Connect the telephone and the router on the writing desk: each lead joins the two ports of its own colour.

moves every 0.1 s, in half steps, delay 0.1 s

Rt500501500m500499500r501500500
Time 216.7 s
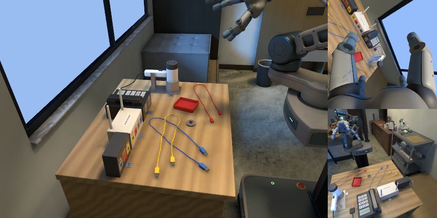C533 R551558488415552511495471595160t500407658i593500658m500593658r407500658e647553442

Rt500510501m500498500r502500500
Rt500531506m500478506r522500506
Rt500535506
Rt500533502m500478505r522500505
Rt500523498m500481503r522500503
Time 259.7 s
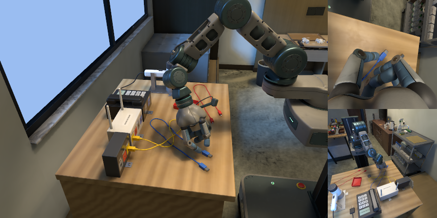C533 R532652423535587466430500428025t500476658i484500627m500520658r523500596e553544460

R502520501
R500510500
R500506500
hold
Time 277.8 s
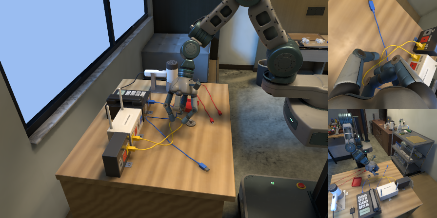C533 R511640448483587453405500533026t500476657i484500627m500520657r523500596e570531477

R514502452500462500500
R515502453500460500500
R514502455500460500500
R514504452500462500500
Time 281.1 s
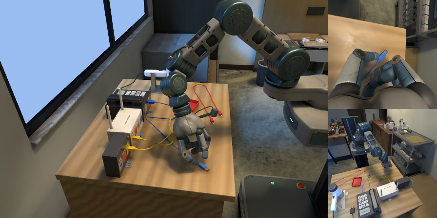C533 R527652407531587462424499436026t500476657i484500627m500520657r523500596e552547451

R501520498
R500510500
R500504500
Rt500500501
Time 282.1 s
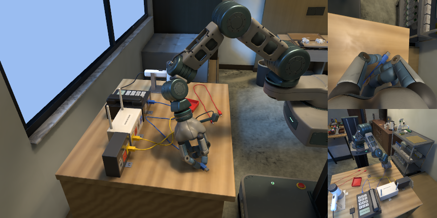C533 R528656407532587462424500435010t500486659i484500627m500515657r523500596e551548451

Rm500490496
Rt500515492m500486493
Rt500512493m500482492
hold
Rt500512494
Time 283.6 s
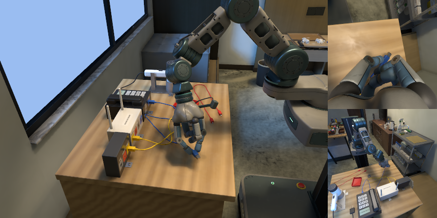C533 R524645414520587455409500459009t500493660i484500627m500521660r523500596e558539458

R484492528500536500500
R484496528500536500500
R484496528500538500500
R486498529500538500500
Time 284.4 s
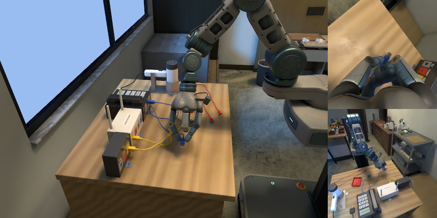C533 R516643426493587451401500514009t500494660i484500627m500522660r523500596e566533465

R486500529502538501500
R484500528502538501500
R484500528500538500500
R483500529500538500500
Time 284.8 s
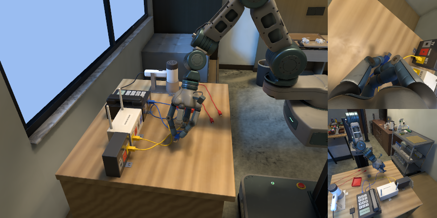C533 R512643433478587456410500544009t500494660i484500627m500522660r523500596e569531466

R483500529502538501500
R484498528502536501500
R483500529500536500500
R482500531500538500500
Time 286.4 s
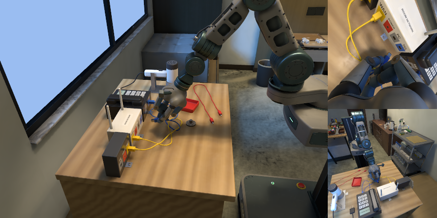C533 R493645458451587500500499600009t500494660i484500627m500522660r523500596e570530455

R472512509502524501500
R479510504500516500500
R489506503500508500500
hold
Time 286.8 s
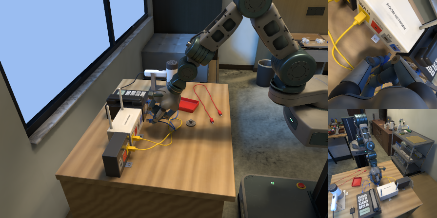C533 R487647460452587508515499599009t500494660i484500627m500522660r523500596e565534451

hold
hold
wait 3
R488498500504504500500
R479498500510506499500
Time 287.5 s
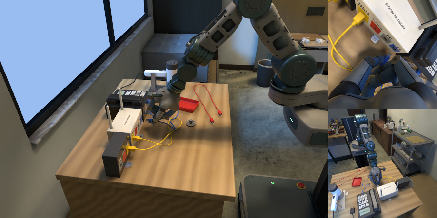C533 R487647460452587509516499599009t500494660i484500627m500522660r523500596e565535451

R476498498510504499500
R477498500509504501500
R480498502
R484500500
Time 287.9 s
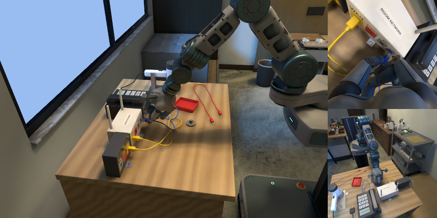C533 R483647460453587516519493598009t500494660i484500627m500522660r523500596e562537447

R485502503
R484500504500500500500
R486500504
hold
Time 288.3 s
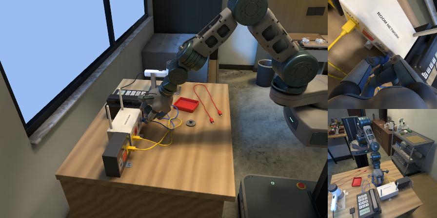C533 R480647460453587517520492598009t500494660i484500627m500522660r523500596e560539447

hold
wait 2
Rt500488500m500508500
Rm500510500
Rt500488500
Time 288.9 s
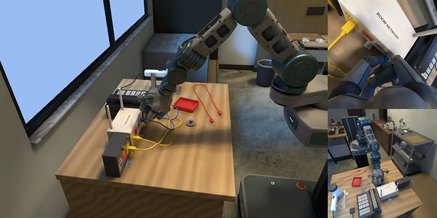C533 R479647460453587517520492598014t500491659i484500627m500523660r523500596e560539447

Rt500485500m500507500
R500500500t500492499m500500499
Rm500498498
Rt500500499m500497498
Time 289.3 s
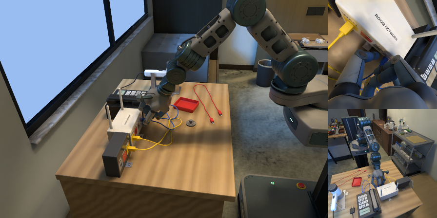C533 R479647461453587517520492598037t500475659i484500627m500531660r523500596e560539447

Rm500498498
Rt500500499
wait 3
R510504503496498500500
R519506507492496502500
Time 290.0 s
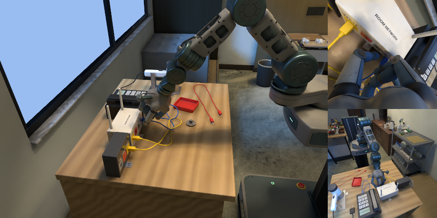C533 R479647461453587517520492598034t500476658i484500627m500528658r523500596e560539447

R522508510489496503500
R519506507489496503500
R511504504
R503502502497498501500
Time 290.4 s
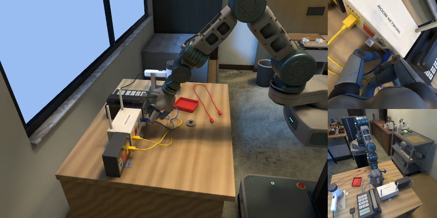C533 R482648462451587511517498598034t500476658i484500627m500528658r523500596e561537452

hold
hold
Rt500511500m500492501
Rt500513500
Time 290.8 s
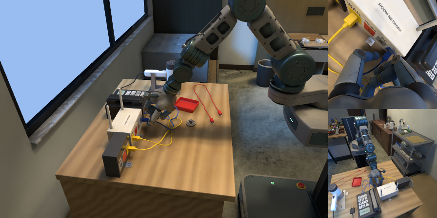C533 R483649462451587508516500599034t500476658i484500627m500528658r523500596e562537453

Rm500492501
Rm500491500
Rm500490499
Rt500502499
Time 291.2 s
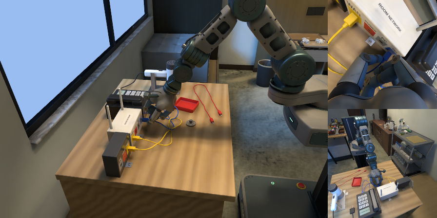C533 R483649462451587508516500599013t500488658i484500627m500520659r523500596e562537453

hold
Rt500502498
Rm500498499
Rm500497499
Rt500501500m500496498
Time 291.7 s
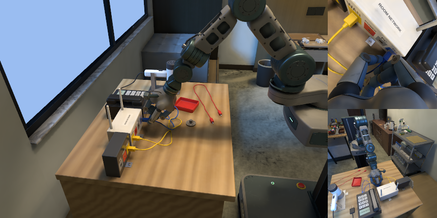C533 R483649462451587508516500599005t500489657i484500627m500513658r523500596e562537453

Rt500500501m500495498
Rm500495497
R495498501t500500501m500495497
R490498501
R485498503
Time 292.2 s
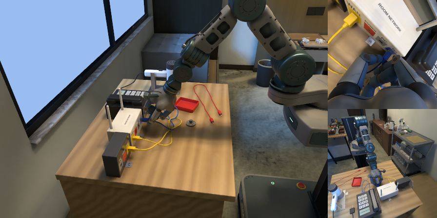C533 R483649462451587508516500599004t500488658i484500627m500511657r523500596e561537453

R482498503t500502498m500502501
R476498505m500504502
R474496506t500503497m500505504
R476496505t500503497m500505504
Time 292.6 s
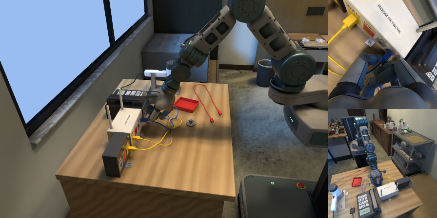C533 R482649462452587508516500599004t500488658i484500627m500511657r523500596e561538453

Rt500504498
Rm500496499
hold
hold
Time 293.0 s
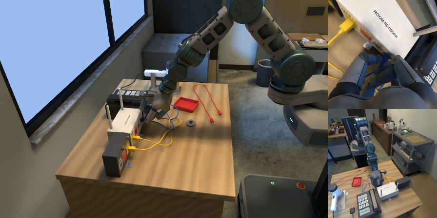C533 R479648462451587508516500599011t500488657i484500627m500518661r523500596e560539453

hold
Rt500486499m500509500
Rt500488497
Rt500488497
Rt500493500m500506499
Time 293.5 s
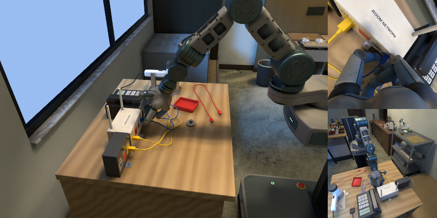C533 R479648463451587508516500599028t500478655i484500627m500524661r523500596e560539453

Rt500498503m500500498
Rt500501503m500497497
Rm500495497
hold
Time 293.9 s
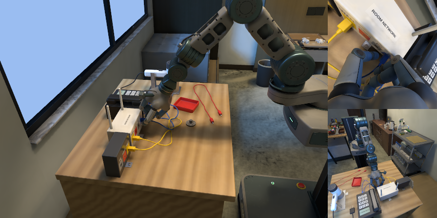C533 R479648463451587508516500599031t500475657i484500627m500525659r523500596e560539453

hold
R509500501
R517502498
R521500496
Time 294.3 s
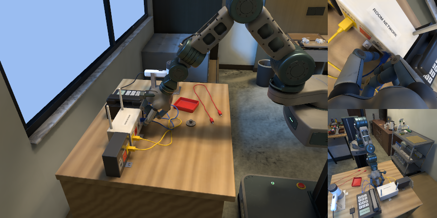C533 R480649463451587508516500599028t500476657i484500627m500522658r523500596e560538453

R518500497
R512500500
hold
R500500500
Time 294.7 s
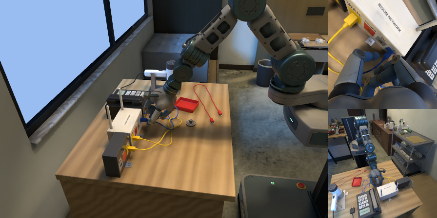C533 R483649462451587508516500599028t500476657i484500627m500522658r523500596e562537453

hold
Rt500509500m500492500
Rt500513500
Rm500492500
Rt500506500m500494500
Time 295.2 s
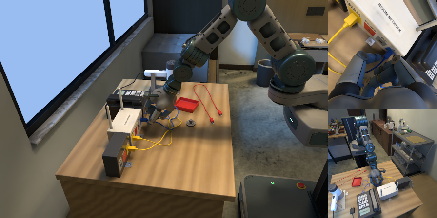C533 R483649462451587508516500599013t500485657i484500627m500516658r523500596e562537453

hold
hold
hold
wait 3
R495500501
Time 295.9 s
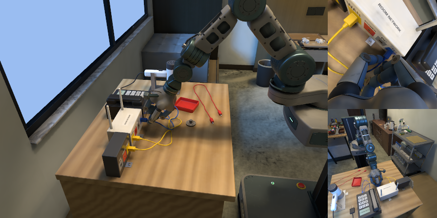C533 R483649462451587508516500599005t500488657i484500627m500512658r523500596e562537453

R489500503
R486500504
R486498504
R485498503m500499499
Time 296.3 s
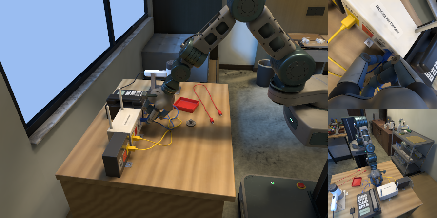C533 R481649462451587508516500599005t500488658i484500627m500512658r523500596e561538453

R482498503t500501500
R482498503
hold
Rm500498500
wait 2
R489498503
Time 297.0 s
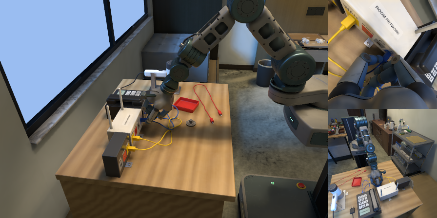C533 R481649462452587508516500599005t500489658i484500627m500512658r523500596e560538453

R493498500
R497500501
R503500499
Rm500499499
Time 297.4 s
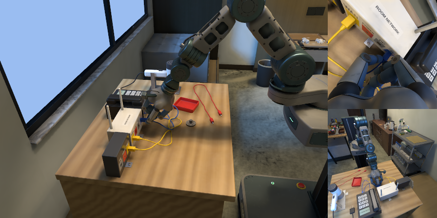C533 R481649462451587508516500599005t500488658i484500627m500512658r523500596e561538453

Rt500500499
Rt500501499m500498498
Rm500497498
Rt500490499m500507500
Rt500488498m500508500
Rt500488497m500508500
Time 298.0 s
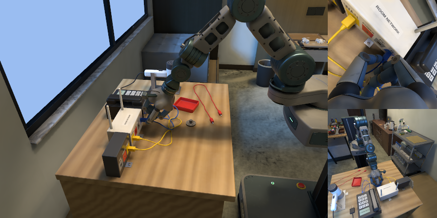C533 R482649462451587508516500599011t500484657i484500627m500514657r523500596e561538453

Rt500491500m500506500
Rt500497502m500502500
Rt500500503
Rm500499500
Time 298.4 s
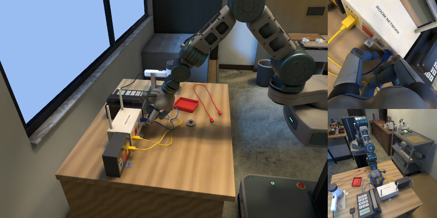C533 R482649462451587508516500599028t500474657i484500627m500521657r523500596e561538453

Rt500502500
hold
hold
R510484499
R522466499
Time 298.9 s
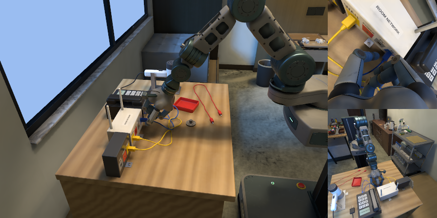C533 R482648462451587508516500599025t500476657i484500627m500520657r523500596e561538453

R538452499500490500500
R549452503500478500500
R550468510500468500500
R545486514500462500500
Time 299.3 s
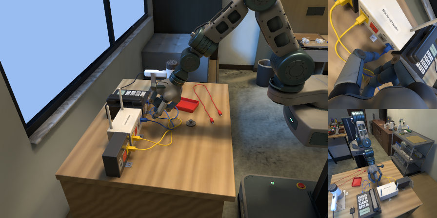C533 R490639462449586503506500600025t500476657i484500627m500520657r523500596e570530454

R539498516498460499500
R538502515498460499500
R538502515500460500500
R538502515501460498500
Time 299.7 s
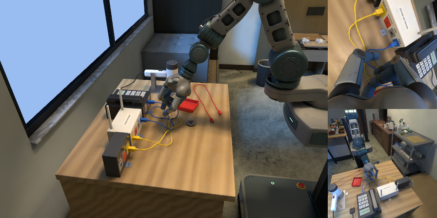C533 R499638465451586489477500597025t500476657i484500627m500520657r523500596e576527464

R538502515499460497500
R538504515498460499500
R538504515498460499500
R537504517498462499500
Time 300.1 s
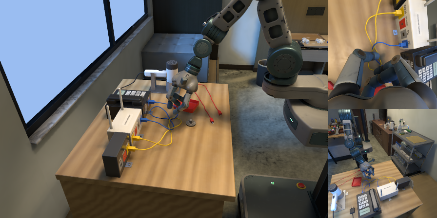C533 R507639468456587475450500587025t500476657i484500627m500520657r523500596e578526474

R535502516500462500500
R536502514500460500500
R536502514498460499500
R538504515498460499500
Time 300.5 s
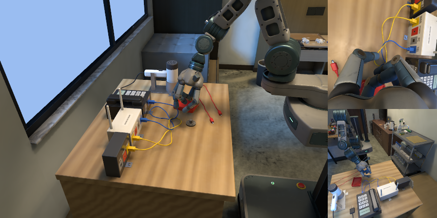C533 R515639470465587464427499569025t500476657i484500627m500520657r523500596e579527482

R538504515500460500500
R536504514500462500500
R536506514501462498500
R538508515499460497500
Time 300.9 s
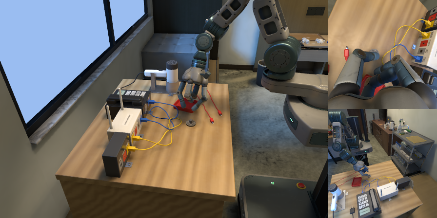C533 R523640473477586455411499545025t500476657i484500627m500520657r523500596e579528490

R539510516498460499500
R542514515500462500500
R544518516500462500500
R547522515501462498500
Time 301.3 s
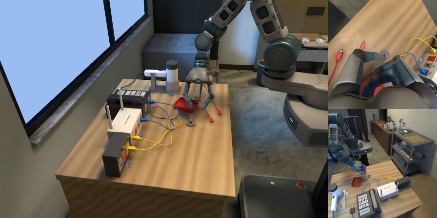C533 R532643476491586451402499517025t500476657i484500627m500520657r523500596e579530496

R546526517501464498500
R545530514500466500500
R536528514500474500500
R529522510501482498500
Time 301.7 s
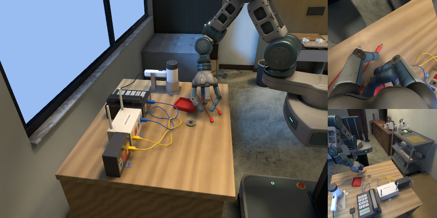C533 R542648480504586450400499492025t500476657i484500627m500520657r523500596e577533501

R516512505
R504504500500498500500
hold
hold
hold
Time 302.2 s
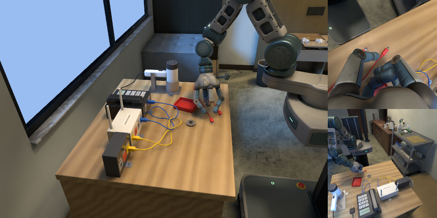C533 R545651481507586450401500486025t500476657i484500627m500520657r523500596e576534502

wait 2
R503500488
R505502475500498500500
R505506471
R505512475501498498500
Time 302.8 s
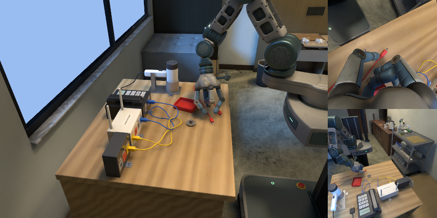C533 R545651478507586450401500486025t500476657i484500627m500520657r523500596e575534501

R504518486
R501520494
R500518500
R502516501
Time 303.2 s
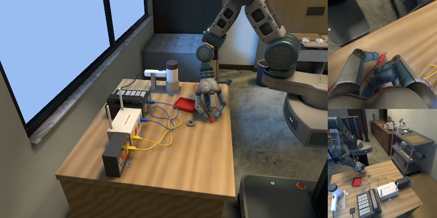C533 R546654475508587451401501485025t500476657i484500627m500520657r523500596e573535500

hold
hold
Rt500500501m500500501
hold
Rt500510501m500492500
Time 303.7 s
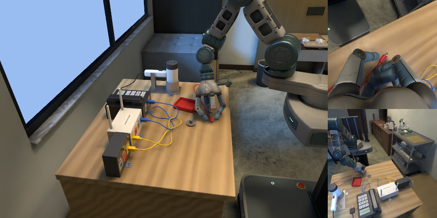C533 R546656475508587451401500485025t500476657i484500627m500520657r523500596e572536500

R500504500t500516499m500489499
Rt500514500m500489498
Rt500516497m500486494
Rt500521492m500482490
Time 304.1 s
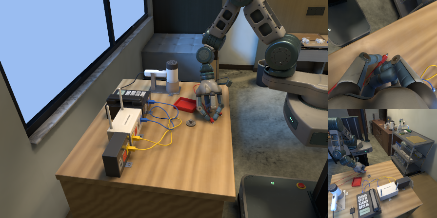C533 R547656475509586451401501484009t500486659i484500627m500514658r523500596e572536500

hold
Rm500481489
Rm500479488
Rt500516492m500478488
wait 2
Rt500518491m500481490
